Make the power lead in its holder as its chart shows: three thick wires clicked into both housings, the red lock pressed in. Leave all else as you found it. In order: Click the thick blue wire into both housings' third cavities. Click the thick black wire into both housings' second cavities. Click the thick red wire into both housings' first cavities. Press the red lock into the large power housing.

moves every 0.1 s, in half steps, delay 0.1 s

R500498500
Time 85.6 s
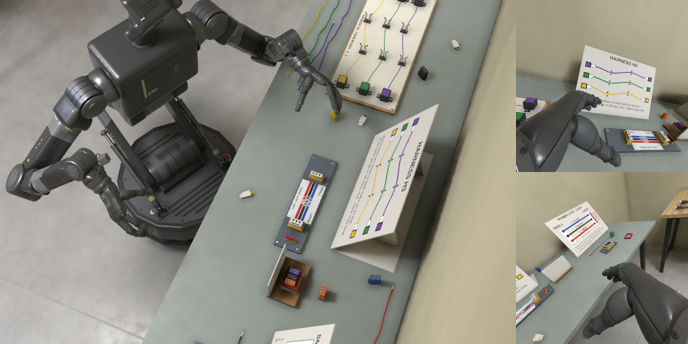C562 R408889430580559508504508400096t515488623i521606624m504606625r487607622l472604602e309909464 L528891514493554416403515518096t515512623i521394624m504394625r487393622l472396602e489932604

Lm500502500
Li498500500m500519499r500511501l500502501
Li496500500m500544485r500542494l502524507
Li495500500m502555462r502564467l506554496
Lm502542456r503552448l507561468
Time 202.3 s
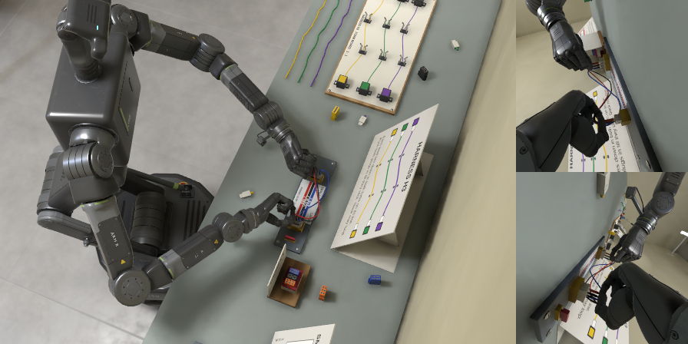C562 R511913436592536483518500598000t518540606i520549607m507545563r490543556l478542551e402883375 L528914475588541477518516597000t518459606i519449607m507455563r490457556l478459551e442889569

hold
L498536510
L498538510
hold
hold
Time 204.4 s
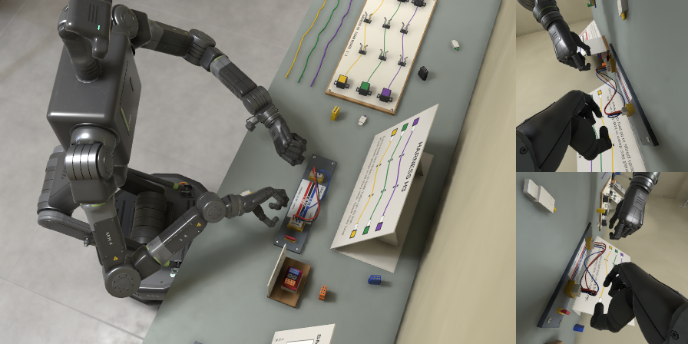C562 R502906434576552461553484583020t517522606i517571607m506544574r490540566l478539559e392897387 L519907485588543480516514598008t517470607i518436608m506457574r490460566l478461560e434893577

R488490491518534509500 L483484545504498501500e482494536
R489490490520534510500 L481484544504498501500e482494536
R489492490519532511500 L481484546504496501500
R491490490517532511500 L481484544506496502500
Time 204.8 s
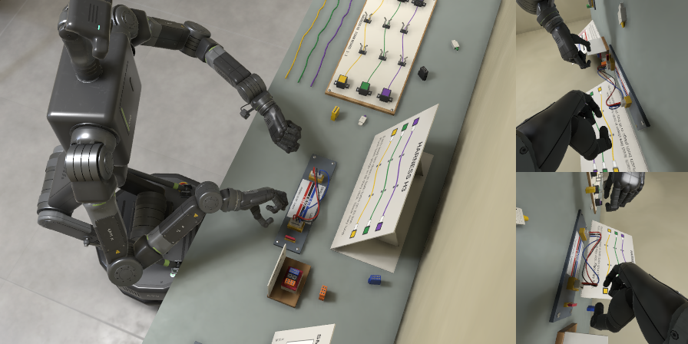C562 R499906432563562454570479568020t517522606i517571607m506544574r490540566l478539559e391904397 L516904494588544482514512598008t517470607i518436608m506457574r490460566l478461560e430892585

R492490488518532509500 L484484543
R490492488520534510500 L481486544503498503500
R492492488519534511500 L481486544503496503500
R496494488519534511500 L481484544504496501500
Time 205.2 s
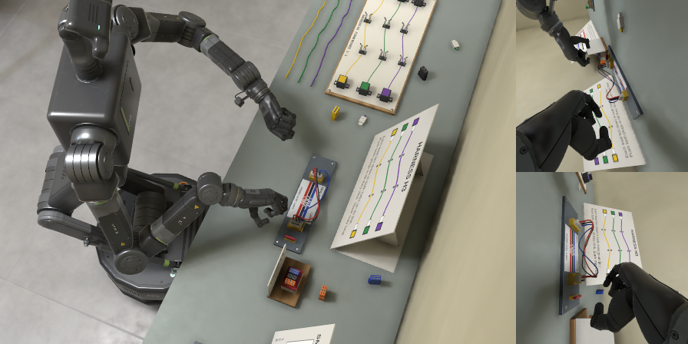C562 R496904429545574450587476543020t517522606i517571607m506544574r490540566l478539559e394909407 L512901505588546486511509599008t517470607i518436608m506457574r490460566l478461560e426889593

R504500489517532511500 L483484545504496501500
R512506490517532511500 L481484544506498502500
R519508490519532511500 L481484544506498502500
R521510489519534511500e547492522 L481484544504496501500
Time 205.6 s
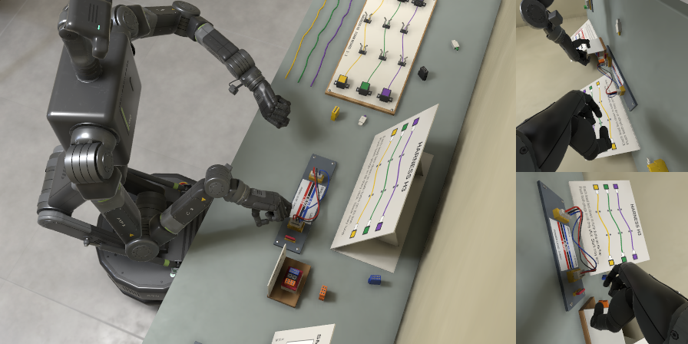C562 R496905427529583452595479522020t517522606i517571607m506544574r490540566l478539559e400911417 L509898513587547489509506599008t517470607i518436608m506457574r490460566l478461560e422885601

R523512489519532511500e549484505 L482486542504496501500
R524512487518532509500e548482496 L482484542504496501500
R523512489518532509500e547480500 L483484541504498501500
R523512489517532511500e548478496 L484486539504498501500
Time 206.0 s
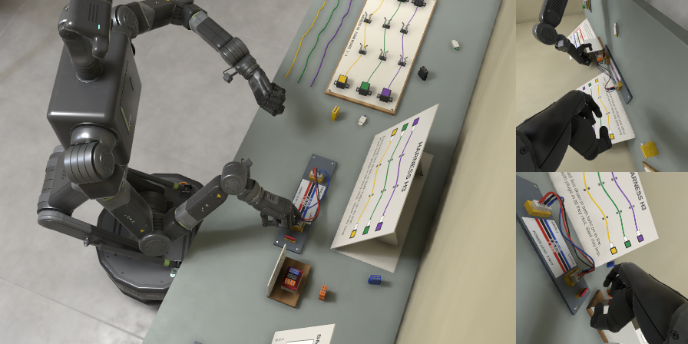C562 R501908425510591461599486492020t517522606i517571607m506544574r490540566l478539559e410908420 L505895524587549493506503600008t517470607i518436608m506457574r490460566l478461560e417880609

R523512489519532511500e548476498 L487486536504498501500
R522516487520532510500e541478494 L487490529504498501500
R517526489516526508500e526486499 L489490524
R512536492511520506500 L490492520502498501500
